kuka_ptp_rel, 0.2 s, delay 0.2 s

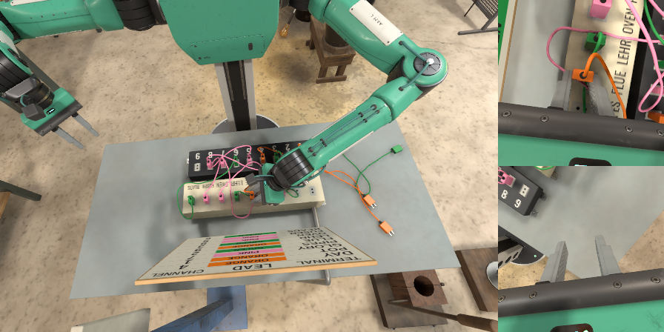R joints 102 89 -89 127 100 -86 -6, 435 -405 324, 18 19 -97, 69 -72 -1, 38. L joints 79 34 -97 97 95 -52 -33, 582 31 123, 0 -51 -86, -100 1 -1, 24. Torso joints 690. Camera 818 36 818, -44 -2 -90, 9 99 -7

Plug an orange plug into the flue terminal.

R: PTP_REL {A1 -0.02, A2 0.07, A3 -0.02, A4 -0.05, A5 0.01, A6 0.03, A7 -0.12}
L: PTP_REL {A1 -0.06, A2 0.05, A3 0.12, A4 0.22, A5 -0.21, A6 -0.10, A7 0.24}
L: GRIP(0.0)
